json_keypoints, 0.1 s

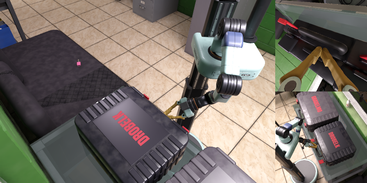R 181 -203 97, 10 -85 -52, 90 30 -30, 0. Camera 774 -345 908, -68 0 -74, -3 100 2
{"arm": {"points": [168.5, -101.8, 160.0, 171.6, -206.2, 100.1, 189.7, -200.3, 94.0]}}

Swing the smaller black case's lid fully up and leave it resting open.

{"arm": {"points": [169.1, -114.0, 150.1, 173.2, -219.3, 91.8, 191.4, -213.4, 85.9]}}
